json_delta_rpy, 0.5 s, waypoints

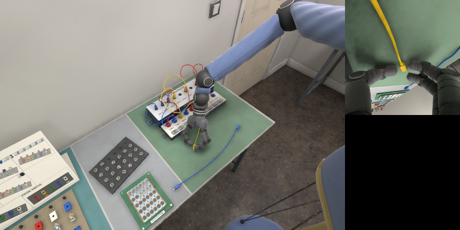R 517 -383 12, 2 57 -82, -91 35 22, 21, tips 0 -23 159, 15 21 160, -15 21 160. Base. Camera 494 119 921, 15 -60 -79, -98 -20 -4

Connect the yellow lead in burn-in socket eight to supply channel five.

{"arm": {"position": {"x": 1.2, "y": 4.3, "z": -2.0}, "rotation": {"roll": 0.0, "pitch": 0.0, "yaw": 0.6}, "grip": 0.13, "thumb": {"thumb_x": 0.0, "thumb_y": -0.2, "thumb_z": 0.1}, "index": {"index_x": 0.0, "index_y": 0.0, "index_z": 0.3}, "middle": {"middle_x": 0.0, "middle_y": -0.2, "middle_z": 0.0}}}
